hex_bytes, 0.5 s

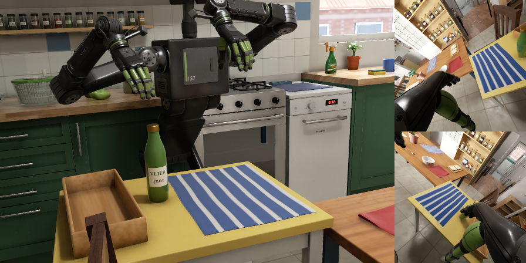R -172 142 1103, 13 99 8, 55 0 -83, 96, tips 15 -12 123, 21 106 124, 4 106 125, -13 107 122, -28 104 102. L 106 88 1208, 0 100 0, -51 0 86, 96, tips 15 12 123, 21 -106 124, 4 -106 125, -13 -107 122, -28 -104 102. Base. Camera 395, -1 24 97, 100 5 0

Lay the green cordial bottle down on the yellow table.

8CF9A58398127C87C4000800800800800800800800800800800800800800800800800800800800800800000800800800800800800800800800800800800800800800800800800
